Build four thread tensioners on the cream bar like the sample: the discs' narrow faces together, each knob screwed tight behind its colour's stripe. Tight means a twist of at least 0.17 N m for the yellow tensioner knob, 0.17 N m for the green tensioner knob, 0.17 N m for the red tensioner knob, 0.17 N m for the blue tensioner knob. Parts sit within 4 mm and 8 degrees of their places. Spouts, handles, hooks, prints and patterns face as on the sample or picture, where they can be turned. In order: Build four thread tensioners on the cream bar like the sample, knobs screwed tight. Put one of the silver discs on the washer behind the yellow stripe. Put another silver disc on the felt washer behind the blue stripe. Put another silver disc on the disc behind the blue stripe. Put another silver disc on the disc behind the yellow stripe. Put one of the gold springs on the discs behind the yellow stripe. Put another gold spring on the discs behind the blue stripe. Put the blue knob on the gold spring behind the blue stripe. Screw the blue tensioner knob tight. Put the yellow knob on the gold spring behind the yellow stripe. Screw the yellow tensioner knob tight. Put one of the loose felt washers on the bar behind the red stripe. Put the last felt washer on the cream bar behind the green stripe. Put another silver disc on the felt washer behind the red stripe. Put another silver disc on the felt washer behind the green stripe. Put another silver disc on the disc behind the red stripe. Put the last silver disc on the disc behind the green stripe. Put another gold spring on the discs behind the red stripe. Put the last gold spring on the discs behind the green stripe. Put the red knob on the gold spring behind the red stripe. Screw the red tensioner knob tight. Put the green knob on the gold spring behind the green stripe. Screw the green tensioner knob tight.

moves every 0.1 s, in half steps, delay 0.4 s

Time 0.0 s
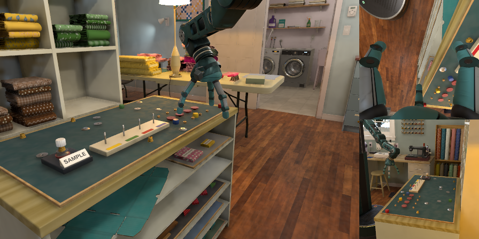C519 R521556444500600500436500577148t500416653i573542653m427542653e534475401

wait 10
B503500500
B513500502
B525500503
B537500505
B547500507
B555500508
B561501508
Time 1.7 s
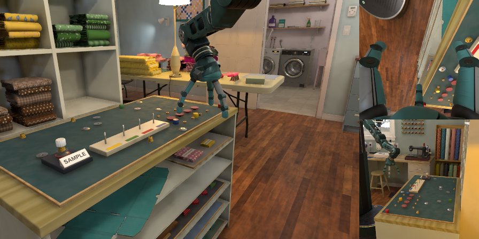C519 R520556445500600500436499577148t500416653i573542653m427542653e532475403

B563501509
B563501508
B561500506
B556500506
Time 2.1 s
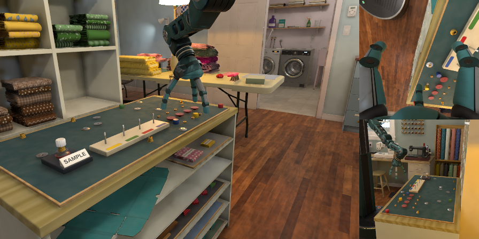C519 R507556458500600500435500576148t500416653i573542653m427542653e518475417

B549500507
B540500507
B529500504
B516500502
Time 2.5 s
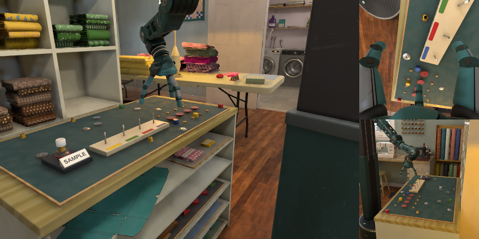C519 R483557479500600500433500574148t500416653i573542653m427542653e498475437

hold
hold
hold
hold
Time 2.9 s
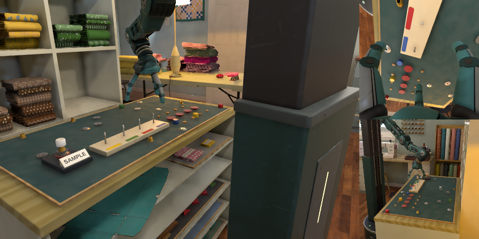C519 R468557492500600500432500573148t500416653i573542653m427542653e485475449

hold
hold
hold
hold
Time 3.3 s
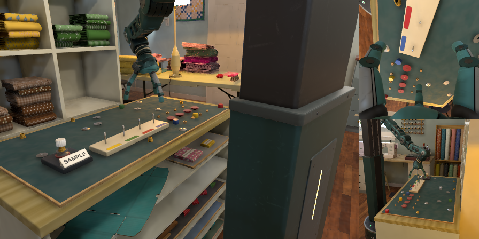C519 R468556492500600500431500573148t500416653i573542653m427542653e484475450

R502496506504504499500t500502500i499499500m501499500
R503496515509510499500t500507500i494497500m506497500
R505496526513516498500t500512500i490494500m510494500
R506498532517522496500t500511500i490494500m510494500
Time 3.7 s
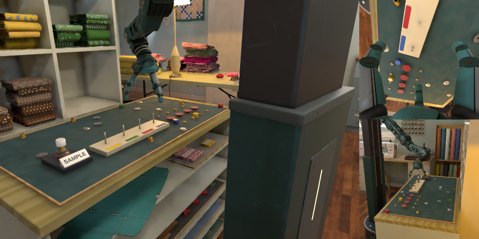C519 R468557493500600500431500573148t500416653i573542653m427542653e484475450

R510494537519526497500t500508500i491495500m509495500
R512490537522528497500t500505500i491495500m509495500
R516490535522530497500t500504500i491495500m509495500
R516490535522530497500t500505500i491495500m509495500
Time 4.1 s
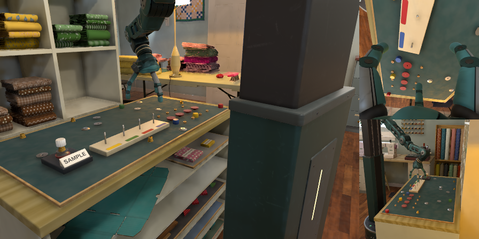C519 R468556495501600505435497576142t500421653i569540653m431540653e484476450

R515490533521530499500t500507500i491495500m509495500
R516488532521530499500t500508500i490494500m510494500
R518486531519532497500t500509500i490494500m510494500
R519486529518532498500t500508499i490494498m510494498
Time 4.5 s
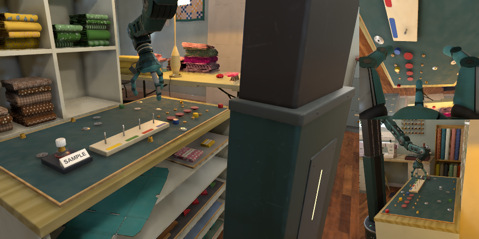C519 R471554504506598521454484587114t500432653i555532653m445532653e486477450

R517484527519532500500t500508500i490494493m510494493
R520484523519532500500t500508500i490494489m510494489
R520484520517532501500t500510500i489494486m511494486
R520484520517532501500t500512493i496498493m504498493
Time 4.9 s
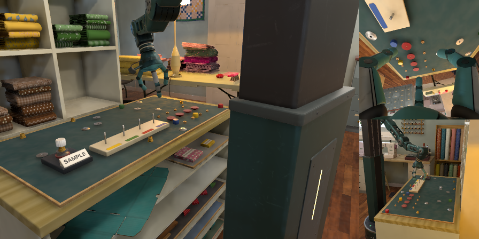C519 R475551512515593533475471592091t500441653i544526653m456526653e488479450

R520484520517532501500t500512489i497498494m503498494
R521484517516532502500t500511486
R520482513514532503500t500510494i496498497m504498497
R520482513515534505500t500510500i488493494m512493494
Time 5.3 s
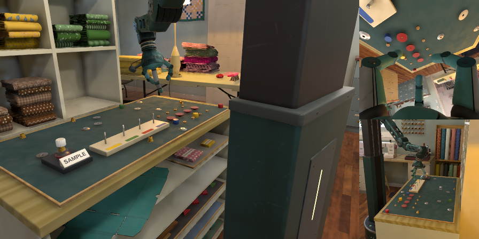C519 R480548517524588541498458591063t500452653i531518642m469518642e490480449

R521484510517534504500t500498502i499500500m501500500
R520484509514534503500t500499496
R519484507512534504500t500497496
R519484507513534506500t500501496i503502501m497502501
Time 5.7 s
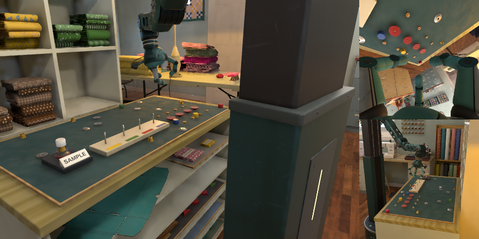C519 R485544521534583544521448583047t500467639i527516636m473516636e492481449

R518486502513534506500
R518484502512534507500
R517486501512534507500
R516486499512534507500
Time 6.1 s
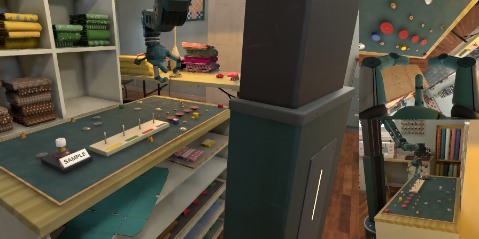C519 R489540523543580542543441568043t500468638i525515636m475515636e494482448

R515488497510534508500
R512488497511534510500
R511488495511534510500
R513488494508534509500
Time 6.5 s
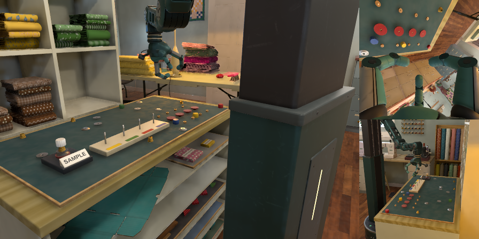C519 R494537524549578538561438549045t500469636i527515636m473515636e496484448

R510488493508532512500
R507488493508532512500
R507490493508534512500
R506490494508534512500
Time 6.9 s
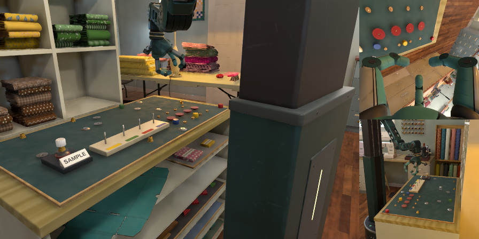C519 R496534522553579530575440526045t500469636i527515636m473515636e498485447

R505488492509534513500
R502488492507532515500
R501490490505532516500
R499492491505532516500
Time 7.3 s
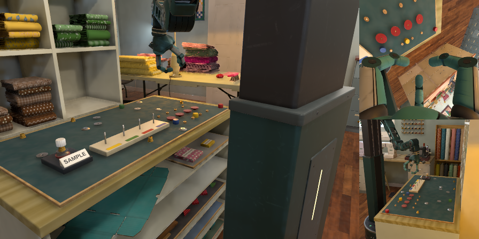C519 R498532521553582521584446502045t500469636i527515636m473515636e500487446

R497490492505532516500
R496488493505532516500
R495490492504532517500
R493490493505532518500
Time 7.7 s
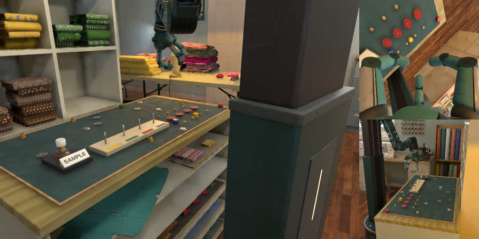C519 R499529519547587513587456477045t500469636i527515636m473515636e502488445

R491488494505532518500
R491488494503530519500
R490486495504530521500
R487484494504530521500
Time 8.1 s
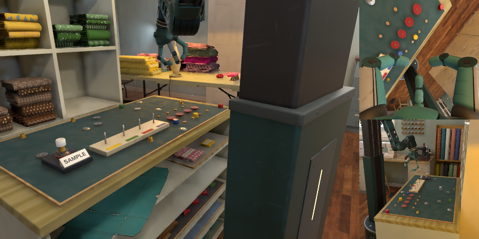C519 R498527517538592506583468455045t500469636i527515636m473515636e503489444

R487484494501530521500
R487484494503528522500
R486484497503526522500
R486486497502522518500
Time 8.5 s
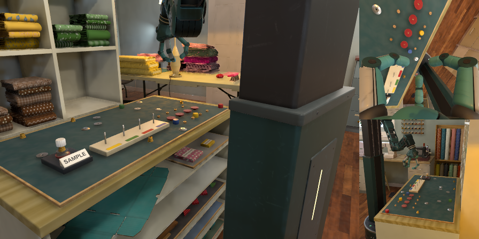C519 R496525515527596501575480437045t500469636i527515636m473515636e505490443

R490488499502518513500
R493490500500512512500
hold
hold
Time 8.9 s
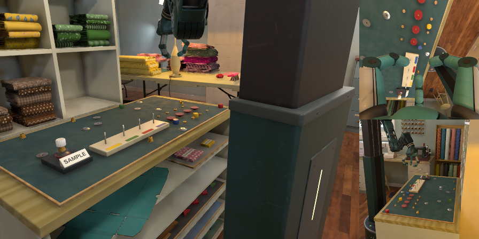C519 R492521514508600500560495420045t500469636i527515636m473515636e507492442

R499500498
hold
hold
R500500500
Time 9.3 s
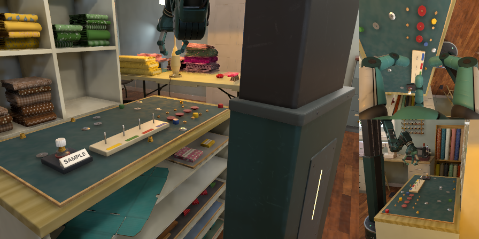C519 R490519514500600500552500415045t500469636i527515636m473515636e507492441

hold
R500500500500502500500
hold
R500500500
hold
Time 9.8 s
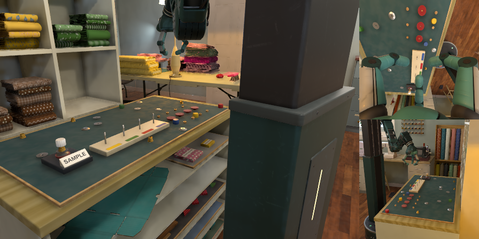C519 R490519514500600500553500415045t500469636i527515636m473515636e507492441

R500504500
R500514500e500514500
R500524500e500526500
R500532500e500536500
R500538500e500540500
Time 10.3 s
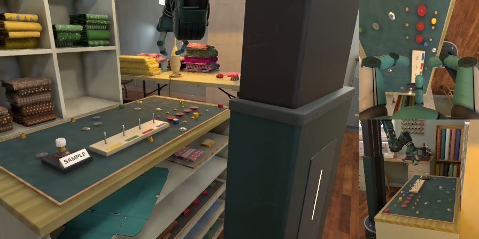C519 R490519514500600500552500414045t500469636i527515636m473515636e507492441

R500548500e501544497
R500552500e501544494
R500544500e501542497
R500542500e500542500
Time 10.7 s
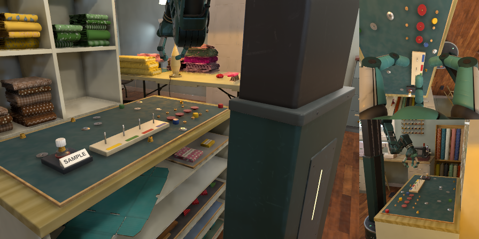C519 R490526514500600500552500414045t500469636i527515636m473515636e507497441

R500542500e500542500
R500542500e500542500
R500542500e500542500
R500540500e500542500
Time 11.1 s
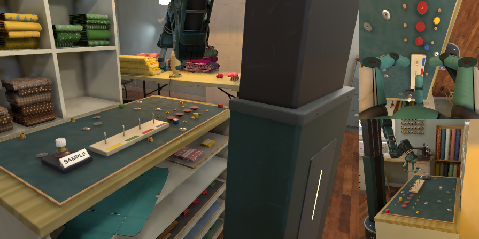C519 R490536514500600500552500414045t500469636i527515636m473515636e507506441

R500540500e500542500
R500542500e500542500
R500540500e500542500
R499540498e500542500
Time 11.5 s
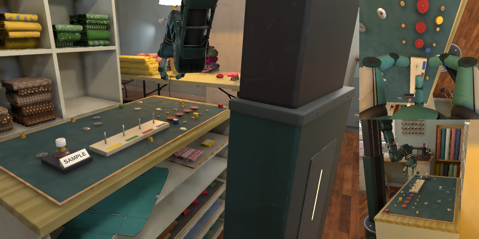C519 R490546514500600500552500414045t500469636i527515636m473515636e507516441

R500540500e500542500
R500542500e500542500
R500544500e500542500
R500540500e500542500
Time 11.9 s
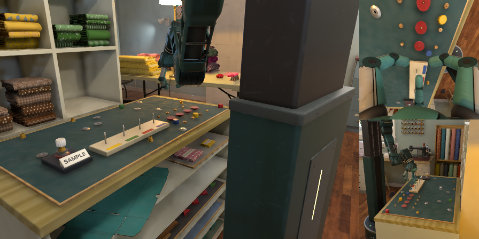C519 R490555514500600500552500414045t500469636i527515636m473515636e507525441

R500540500e500542500
R500540500e500542500
R500542500e500542500
R500542500e500542500
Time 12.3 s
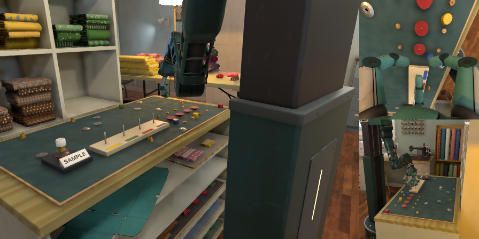C519 R490563514500600500552500414045t500469636i527515636m473515636e507534441

R500538500e500540500
R500528500e499536503
R500516500e499526503
R500508500
